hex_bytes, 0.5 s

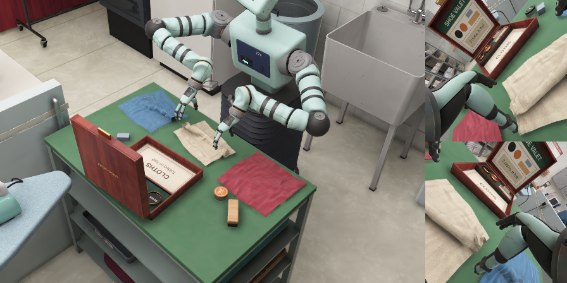R -59 1211 1514, 0 100 0, -71 0 -71, 81, tips 12 -11 103, 18 89 104, 3 89 105. L 89 1216 1357, 0 100 0, 71 0 70, 81, tips 12 11 103, 18 -86 105, 3 -90 105. Base. Camera 2100, 3 67 74, 100 -4 0

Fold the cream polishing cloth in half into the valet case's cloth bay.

7EA80377E800800800000800800800800800800800800800796889747800800800000800800800800800800800800800800800800
